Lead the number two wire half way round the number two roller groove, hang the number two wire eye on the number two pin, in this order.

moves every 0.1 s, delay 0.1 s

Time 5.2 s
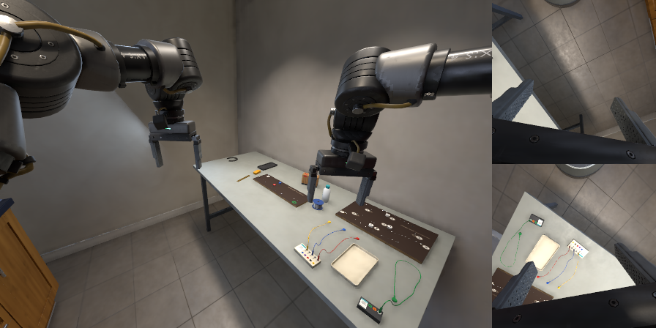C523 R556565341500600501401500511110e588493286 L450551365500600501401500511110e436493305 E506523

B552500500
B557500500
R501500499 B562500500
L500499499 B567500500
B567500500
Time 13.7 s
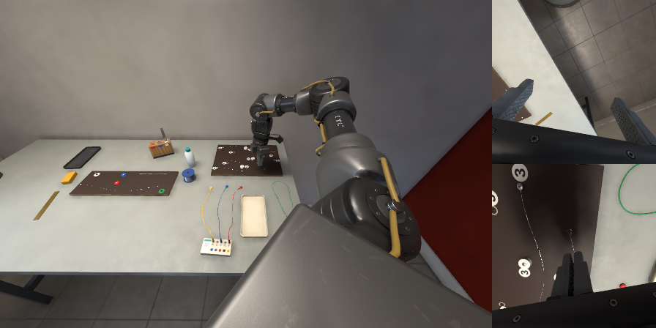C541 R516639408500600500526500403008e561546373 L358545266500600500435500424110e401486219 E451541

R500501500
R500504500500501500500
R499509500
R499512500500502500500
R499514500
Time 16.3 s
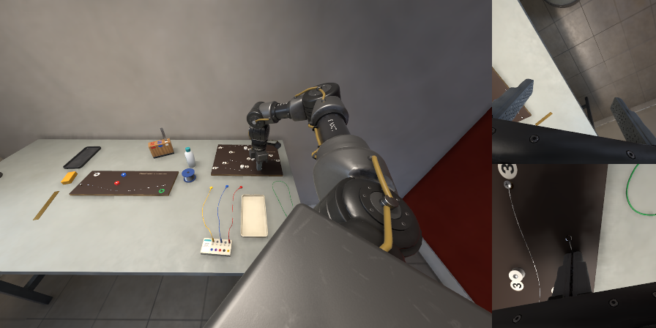C541 R516647408505600501524500403001e557551374 L358545266500600500435500424110e401486220 E451541

hold
R500498504501500498500
R501497508501501496500
R501498512501500496500
R500499515501500497500
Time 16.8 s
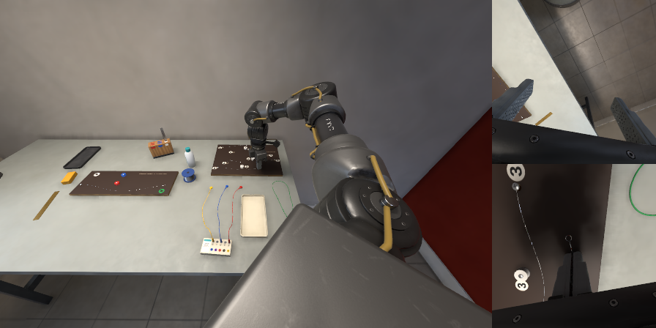C541 R516646410508600502523500403001e554550375 L358545266500600500435500424110e401486220 E451541

R499499519501499498500
R497499521501497499500
R495498521501491496500
R492497521502485494500
R488495520502478495500
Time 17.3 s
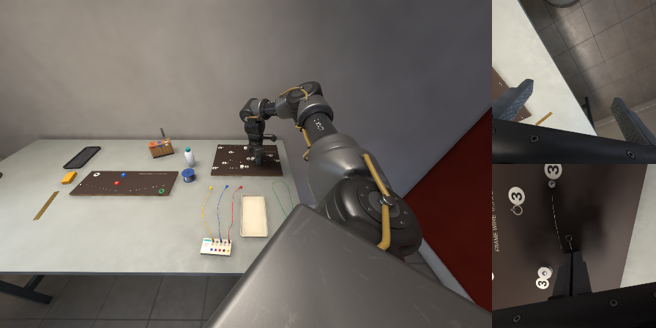C541 R515646420512599504531500405001e545551376 L358544266500600500435500424110e400486219 E451541

R486495519502473497500
R485496517501469499500e487502500
R483498516501468499500e488506500
R482500514501467500500e492505500
R480500512501466500500e494506500
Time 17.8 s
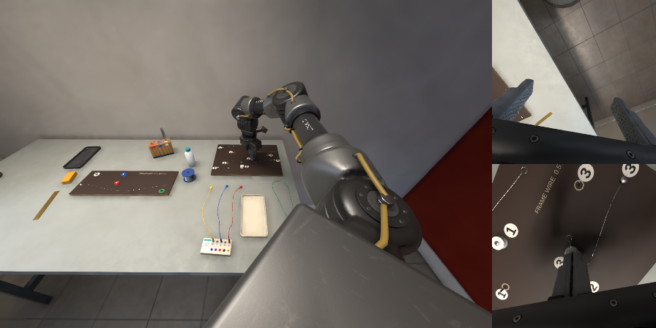C541 R508644428512598512572500430001e535551376 L358544266500600500435500424110e401486220 E451541

R479500509500465500500e493502500
R478501506500464500500e494503500
R478501504501463500500e498503500
R479501501501463500500e500501500
R478501499501463500500
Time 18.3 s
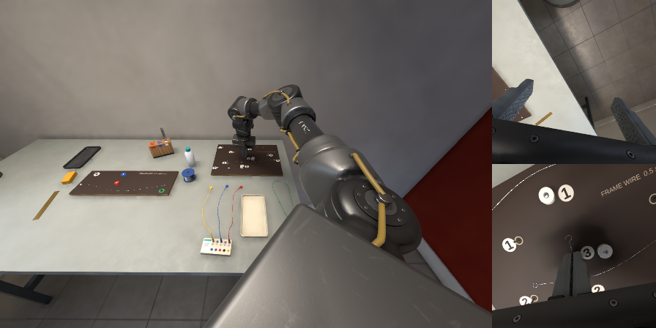C541 R497644432503598517599500485001e532553376 L358544266500600500435500424110e401486220 E451541

R478501496501463500500
R479500493501463501500e505501500
R481499491501463501500
R484500490501463501500
R485500488501464501500e508499501
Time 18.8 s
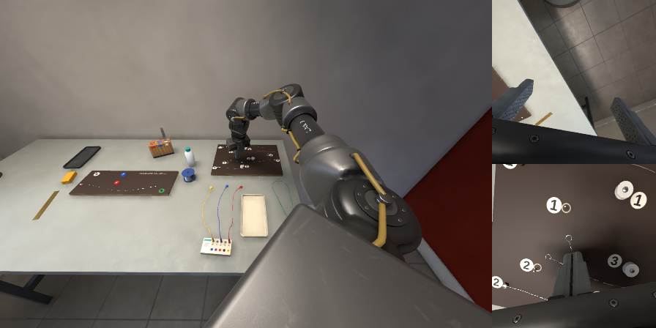C541 R487645429491598517588500547001e532552376 L358544266500600500435500424110e401486220 E451541

R487500485501464501500
R489501484501465501500
R493501484500469501500e508501500
R497501486500474501500e509501500
R500500489500481500500e507502500
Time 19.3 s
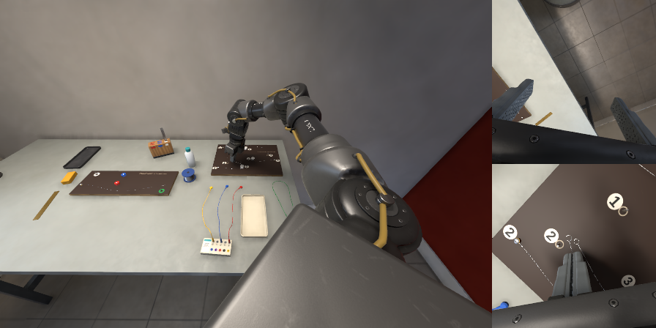C541 R482645422482598510548500588001e536552376 L358545266500600500435500424110e401486220 E451541

R500500492500486500500e504500500
hold
hold
hold
hold
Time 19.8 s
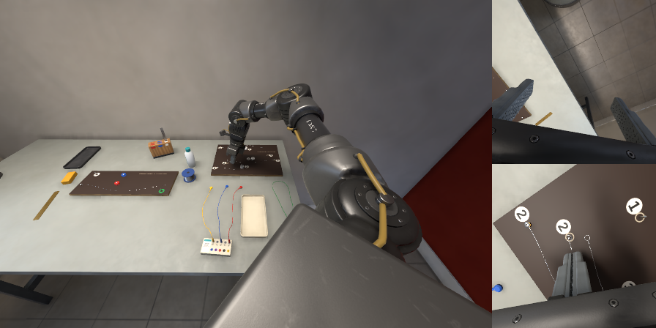C541 R482645419480598507533500594001e538552376 L358545266500600500435500424110e401486220 E451541

R501501500
R501503499
R501504499499500497500
R500503500498500495500
R500502500497499492500
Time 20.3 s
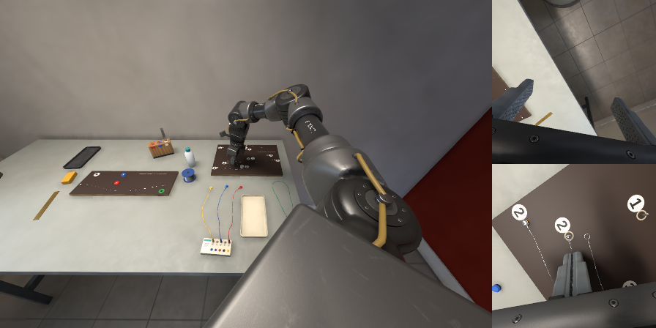C541 R482647419483598506533500594001e537553376 L358545266500600500435500424110e400486220 E451541

R500503500497500491500
R499503500497500492500
R500502499498500493500e477506496
hold
hold
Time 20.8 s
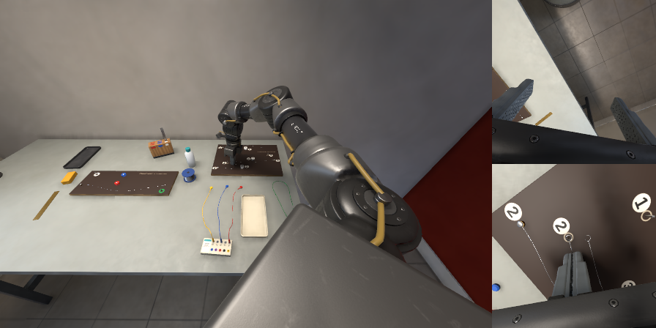C541 R482648419495600502533500594001e525554375 L358545266500600500435500424110e401486220 E451541

hold
R500500500
hold
hold
hold
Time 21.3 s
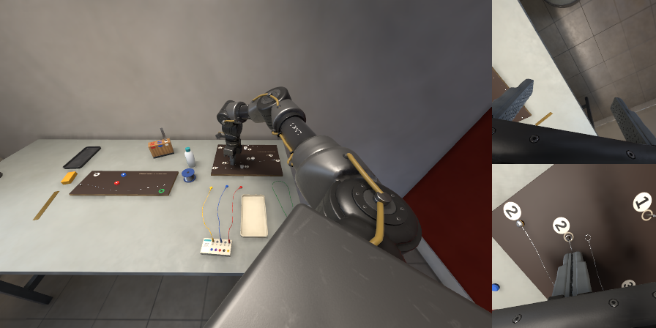C541 R482648419496600502533500594001e524554375 L358545266500600500435500424110e401486220 E451541

hold
hold
R500499500499500500515
hold
R500500500
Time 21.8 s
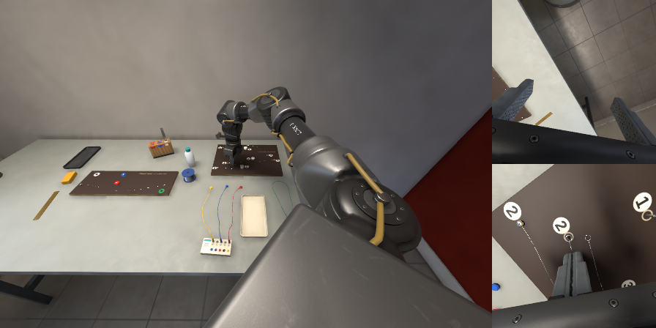C541 R482648419496600501533500594001e523554375 L358545266500600500435500424110e401486220 E451541

hold
hold
hold
R500499500
R500495500
R500488500
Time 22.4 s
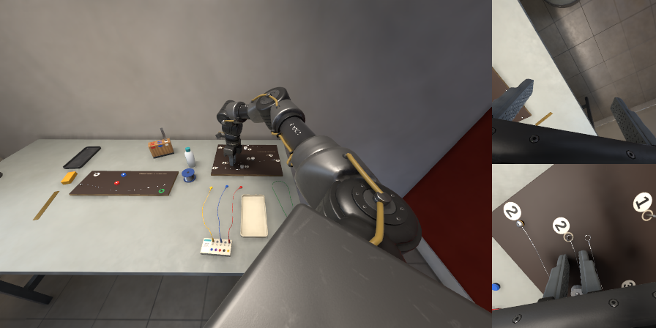C541 R482648419496600501533500594016e523554375 L358545266500600500435500424110e401486220 E451541

R500476499
R500465499500500500540
R500455499500500500540
R500450500500500500539
R500453500
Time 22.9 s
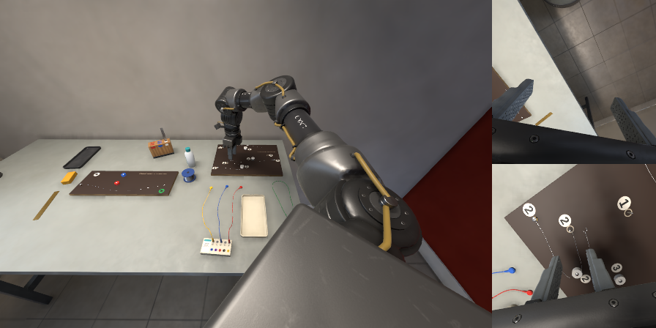C541 R482632419495600501533500594043e525547375 L358545266500600500435500424110e401486220 E451541

R500464500
R500480500500500499500
R500492500
hold
hold
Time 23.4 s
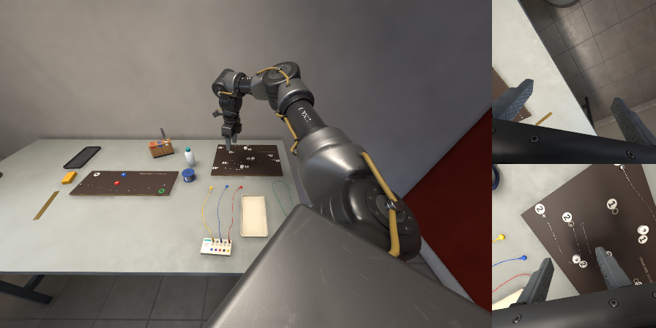C541 R482620419496600502533500594060e526538374 L358545266500600500435500424110e401486220 E451541

hold
hold
R500500499
hold
hold
